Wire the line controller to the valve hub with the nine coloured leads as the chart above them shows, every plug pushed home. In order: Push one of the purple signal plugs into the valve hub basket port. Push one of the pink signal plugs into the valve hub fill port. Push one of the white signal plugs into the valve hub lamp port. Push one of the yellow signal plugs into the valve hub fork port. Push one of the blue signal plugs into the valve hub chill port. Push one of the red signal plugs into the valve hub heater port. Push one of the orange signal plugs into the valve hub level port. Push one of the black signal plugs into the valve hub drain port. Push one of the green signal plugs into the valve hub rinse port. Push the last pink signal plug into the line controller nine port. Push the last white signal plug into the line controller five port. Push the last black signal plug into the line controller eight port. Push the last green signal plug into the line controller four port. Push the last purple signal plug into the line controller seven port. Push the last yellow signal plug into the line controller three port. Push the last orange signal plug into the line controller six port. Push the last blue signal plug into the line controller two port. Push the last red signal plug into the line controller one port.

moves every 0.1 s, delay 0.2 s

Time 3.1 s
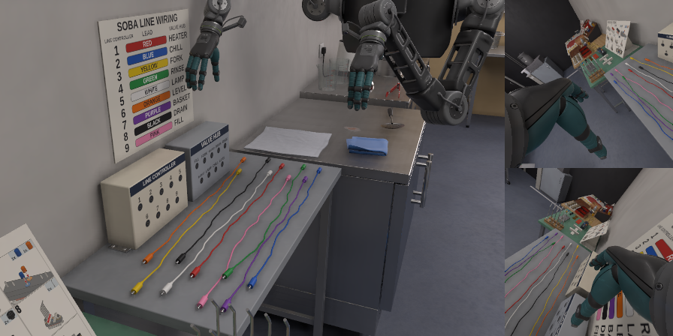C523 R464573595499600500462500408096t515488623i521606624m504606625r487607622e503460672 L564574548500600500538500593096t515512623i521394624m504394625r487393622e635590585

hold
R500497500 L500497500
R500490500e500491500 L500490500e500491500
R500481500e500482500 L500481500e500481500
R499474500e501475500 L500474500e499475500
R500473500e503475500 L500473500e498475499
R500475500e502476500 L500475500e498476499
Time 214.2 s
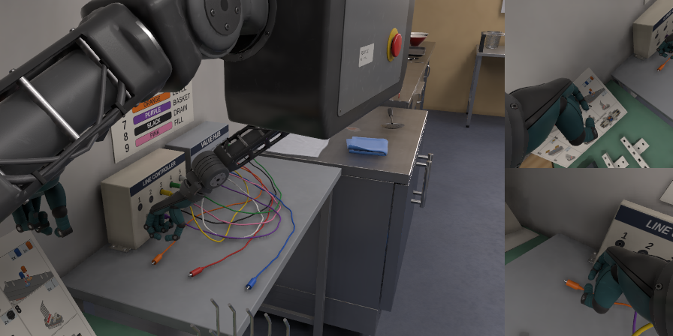C523 R440656512491596472405500531003t518534606i518560608m506543574r490540565e542565545 L414600421518598489582479446008t517470607i518436608m506456574r490460566e434540322

R497511495500502500500
R495521491500503500500
R496525490500503500500
R498520496
R500514500
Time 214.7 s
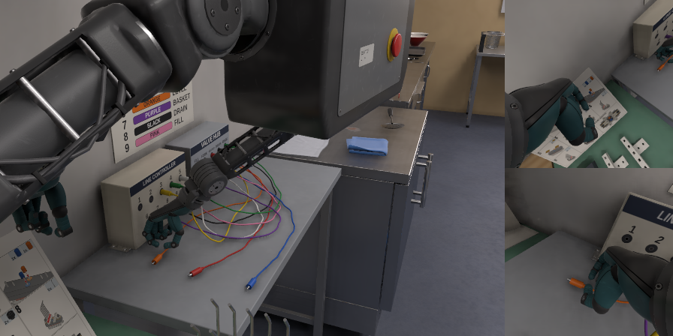C523 R439662510490595472406500533004t518533607i518561608m506543574r490540566e541568542 L414600421518598489582479446008t517470607i518436608m506456574r490460566e434540322

R500509500500501500500t500505500i501495500
R499505500
R500503500i501495500
Rt500498500i500499500
Rt500502497i500496497m500500499r500500499
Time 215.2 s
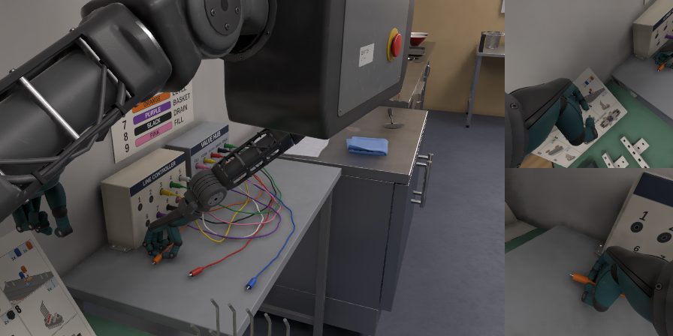C523 R439667509490595472406500535000t518536607i519557608m506543574r490540566e539572537 L414600421518598489582479446008t517470607i518436608m506456574r490460566e434540322

R501501500t500507495i501492494m500500497r500500497
R501500500t501511493i502489493
R500496500t501506497i501494498m500500497r500500497
R500492500t501503499i501496500m500500497r500500497
R500487500i501496499m500500497
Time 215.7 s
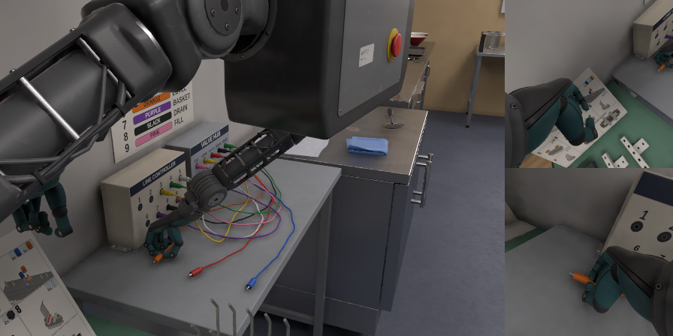C523 R439667509490596472406500535000t517537605i519554606m506543571r490540563e539572537 L414600421518598489582479446008t517470607i518436608m506456574r490460566e434540322

R500485500t501504498m500500497r500500497
R499489500t500505498i500495498m500500497
Rm500500497r500501497
hold
Rt501506498m500500497r500501498
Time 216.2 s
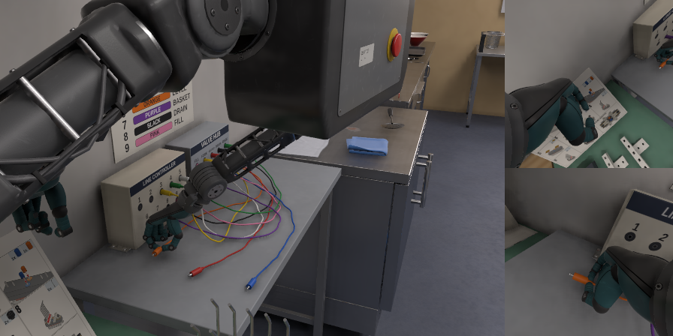C523 R439662509490596472406500535000t518537606i519554607m506544567r490540559e541570539 L414600421518598489582479446008t517470607i518436608m506456574r490460566e434540322

hold
R500498500500502500500
R501495501500506499500i501494497m500501499r500501499
R502493501499512498500
R503491501498519498500e512509490
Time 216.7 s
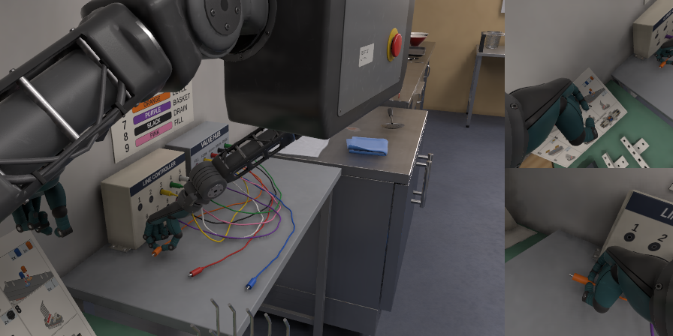C523 R439661509490596472407500536000t517537606i519554608m506544563r490542557e541570539 L414600421518598489582479446008t517470607i518436608m506456574r490460566e434540322

R504490502498524498500e512511487
R506490504498526497500t501507497m500501500r500501500
R507492505498526497500t501508496i501492496
R507494505498525497500t502509495i502491495
R508495506498525497500t502510494i502490494
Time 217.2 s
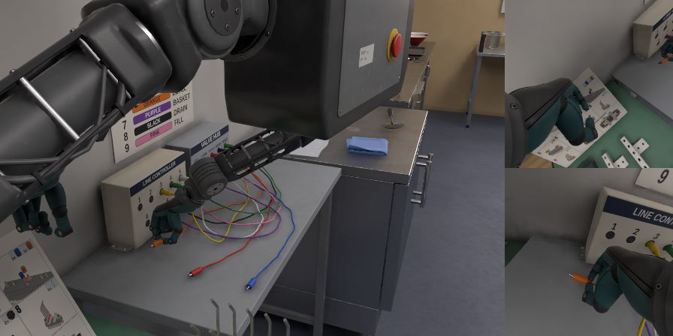C523 R441657511484595474426506567000t517537606i519554608m506545563r490543556e547574534 L414600421518598489582479446008t517470607i518436608m506456574r490460566e434540322

R508495507498525497500t502512493i502489493
R508496507498526497500t501510495i500490494e499508485
R508498507499526496500t502511494i500489493
R507499509499525496500t502512494
R507500509498525496500t502508496i497492495
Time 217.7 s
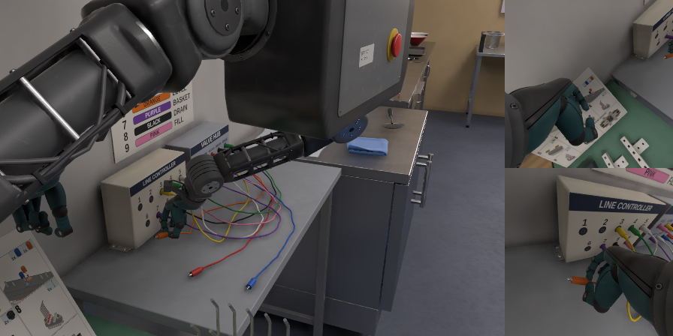C523 R445654514478595479463512592000t516538605i524553608m506545563r490543556e550579526 L414600421518598489582479446008t517470607i518436608m506456574r490460566e434540322

R507500509498525497500t503507497i500493496
R505500509498525497500t502506498i501494497
R503502510498525497500t502506498e485506485
R499503511498526497500e480505486
R496502510499525497500
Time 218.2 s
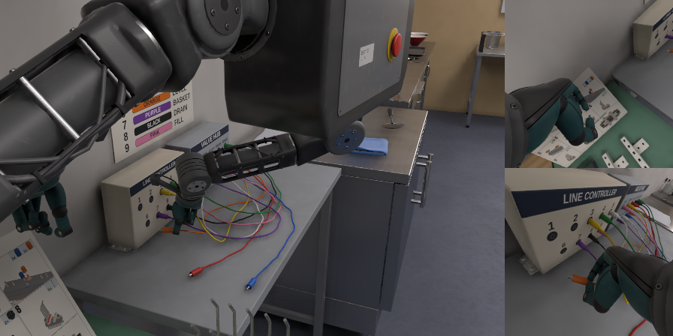C523 R448654519475596486507516598000t516537606i519554609m506545563r490543556e547583517 L414600421518598489582479446008t517470607i518436608m506456574r490460566e434540322

R494503506498522497500
R494502505499518497500
R494501504499514498500
R493501503500509499500
R491501504500504499500
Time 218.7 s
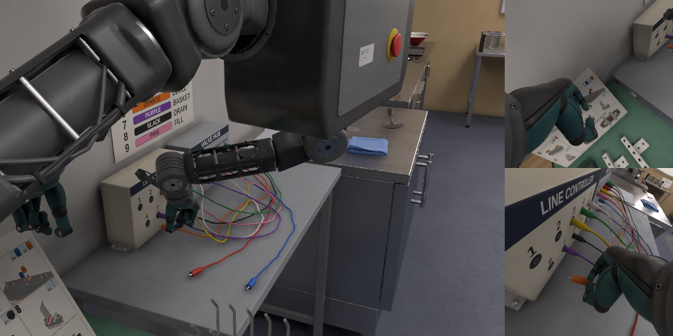C523 R446655523476597493544518588000t516537606i519554609m506545563r490543556e536585510 L414600421517598489582479446008t517470607i518436608m506456574r490460566e434540322

R491500504
hold
R499500500
hold
hold
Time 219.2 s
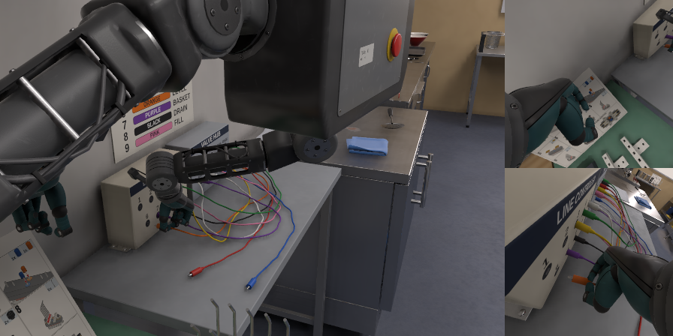C523 R443656524476597494549517585000t516537606i519554609m506545563r490543556e530585508 L414600421518598489582479446008t517470607i518436608m506456574r490460566e434540322

R495498503
R491498506
R489498507
R491500505
R492500503
R492500502
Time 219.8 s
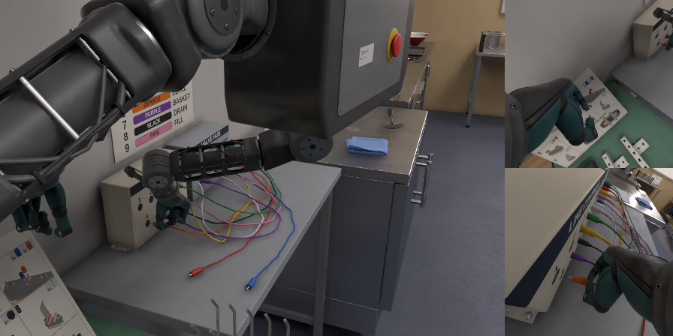C523 R440655526476597494549517586000t516537606i519554609m506545563r490543556e528584509 L414600421517598489582479446008t517470607i518436608m506456574r490460566e434540322

R493500501
R493500500
R490498502t502508496i502492495
R487496503t503509495i502491494
R487495503500500501500t503510495i502490493
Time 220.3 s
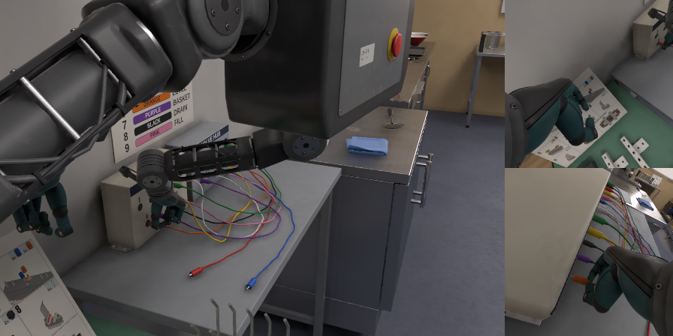C523 R437656527477597494549517585000t516537606i519554609m506545563r490543556e524583508 L415600421518598489582479446008t517470607i518436608m506456574r490460566e434540322

R488495502t504511495i502488493
R488495502t504511494i502487491
R488497502t504512494i502486491
R489498502
R490497503
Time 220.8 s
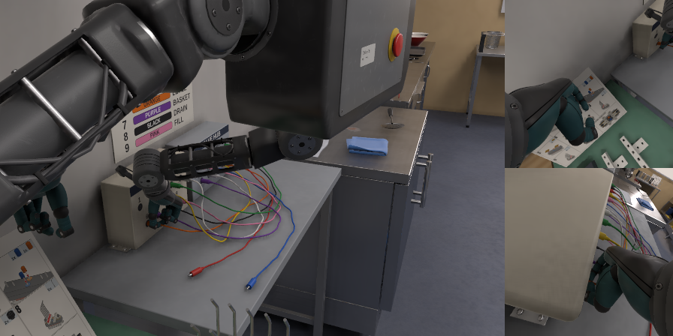C523 R435655527477597494549517585000t515539605i519555609m506545563r490543556e522583508 L415600421518598489582479446008t517470607i518436608m506456574r490460566e434540322

R493497502
R497498502
R501499500
R505500499e507501504
R505500499
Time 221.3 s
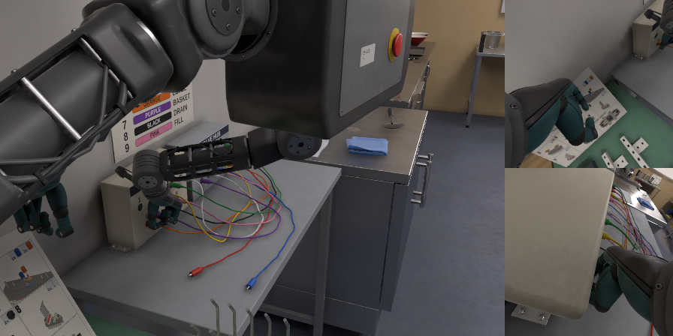C523 R435656527477597494549517585000t515539606i519555609m506545563r490543556e522583508 L415600421518598489582479446008t517470607i518436608m506456574r490460566e434540322

Rt502510494i502488492
R503501499t502512493i502487492
Rt502513493
hold
R506501498i502487491
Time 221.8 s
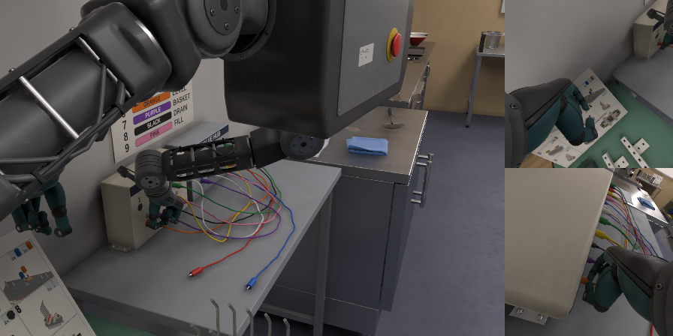C523 R436656527476597494549518585000t517538606i520554609m506545563r490543556e523583509 L414600421517598489582479446008t517470607i518436608m506456574r490460566e434540322

R512501496
R518501494
R523502492
R521502492
Rt501512493i502489494
R501499500t501508495i502493496
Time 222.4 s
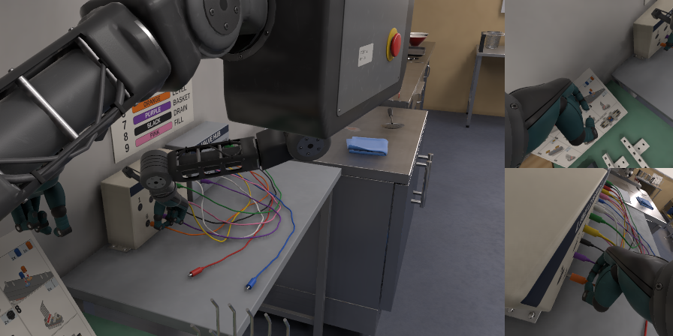C523 R441656525476597494549517585000t518538607i519553608m506545563r490543556e528584508 L414600421518598489582479446008t517470607i518436608m506456574r490460566e434540322

Rt501507496i501494497
hold
Rt501505497i499495497
Rt501506497m500499501r500499501
hold
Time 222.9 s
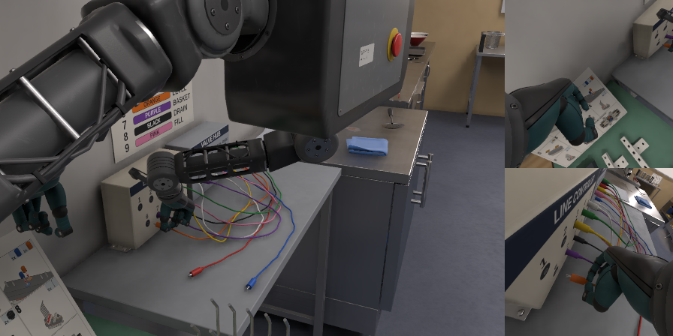C523 R443656525476597494549517585000t517538607i520553608m506545563r490543556e531585508 L414600421518598489582479446008t517470607i518436608m506456574r490460566e434540322

R499500500t501507496i501494496
R496501502
R493502503
R491501504500501499500
R492501503
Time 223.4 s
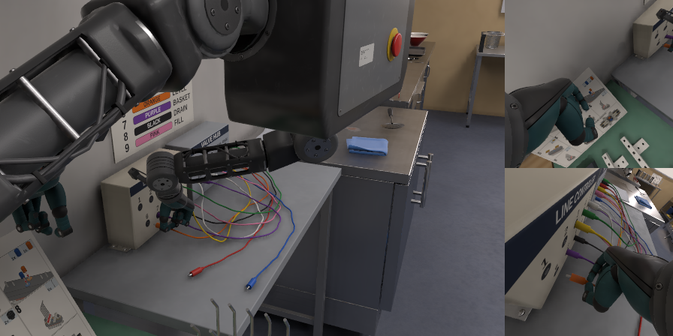C523 R443656525476597494549517585000t517538607i519553608m506544564r490543557e530585508 L414600421518598489582479446008t517470607i518436608m506456574r490460566e434540322

R492500503500500500500m500501499r500501499
R493499503
R492497503
R491495502
R491495501t501508496i501493496
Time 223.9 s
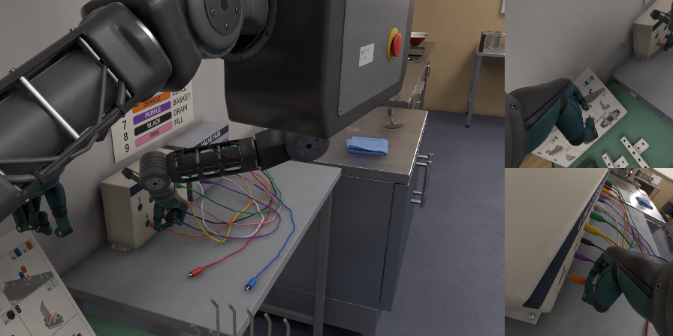C523 R439656526477597494549517585000t517538607i519553608m506545563r490543556e526584508 L414600421518598489582479446008t517470607i518436608m506456574r490460566e434540322

Rt502509495i501492495
Rt503510494i502491494
Rt503512494i502489494
Rt503513493i502488493
R494497502t503514492i502487492
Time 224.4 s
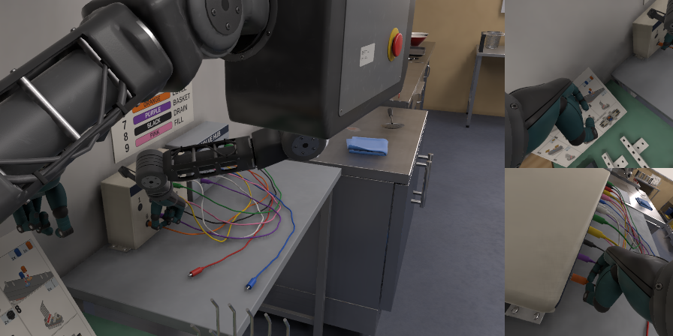C523 R437655527477597494550517585000t516538607i519553608m506545563r490543556e524583508 L415600421518598489582479446008t517470607i518436608m506456574r490460566e434540322

R491495503i502487491
R489494503
R489495503
R489496502
R489496502
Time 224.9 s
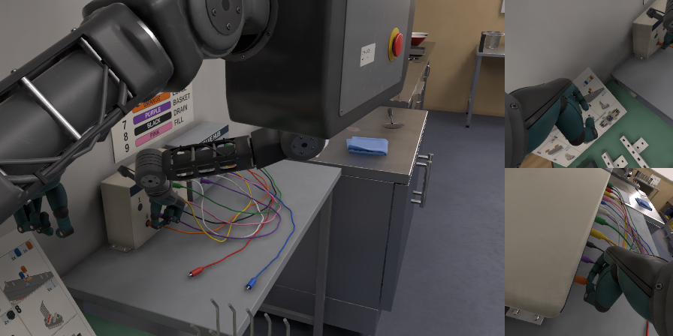C523 R437655527478597494550517585000t515539607i519553608m506545563r490543556e523583508 L415600421518598489582479446008t517470607i518436608m506456574r490460566e434540322

R488497502
hold
R492498503
R497499501
R501500500
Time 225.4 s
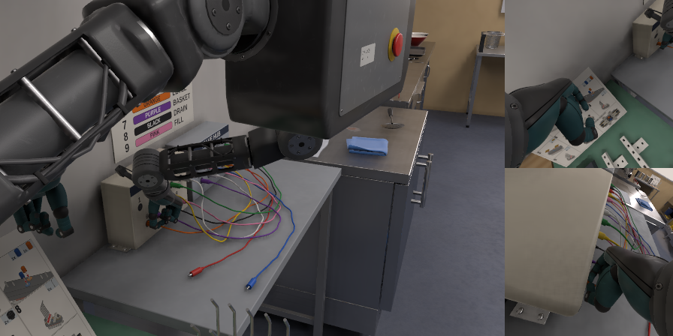C523 R435655527478597494550517585000t514539607i519554609m506545563r490543556e521582508 L415600421518598489582479446008t517470607i518436608m506456574r490460566e434540322

R506501498
R507501498
R506502498t503512493i502489493
Rt503513492i503488492
Rt503514491i503487491
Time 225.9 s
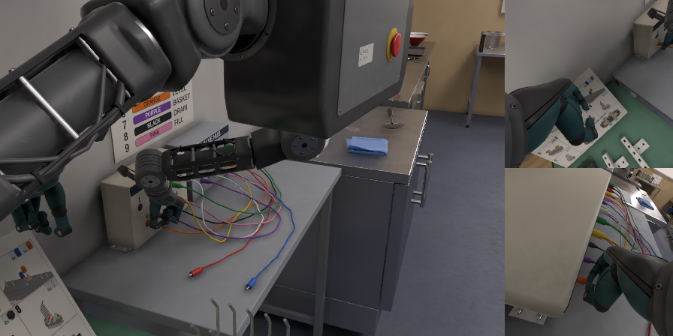C523 R436655527476597494549517585000t516538607i519553608m506545563r490543556e524583508 L414600421517598489582479446008t517470607i518436608m506456574r490460566e434540322

hold
Ri503488492
R503501499t502508495i502494495m500499503r500499502
R502500500t501499498i500504498m500497505r500499505
Rt500493499i498510499m500499508r500497507
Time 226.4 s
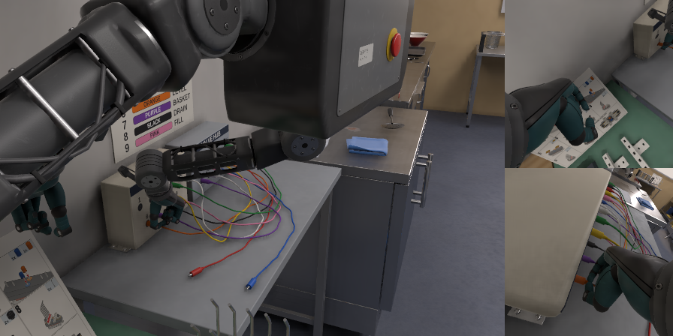C523 R436655527476597494549517585000t517538607i519553608m506545563r490543556e524583508 L414600421517598489582479446008t517470607i518436608m506456574r490460566e434540322

Rt500492500i498511500m500501507r500499506
Ri498508501m500501506r500499505
R500498499i499502500m500500502e501500504
R502493499m500500502r500499502
R506486498i500499500m500500501
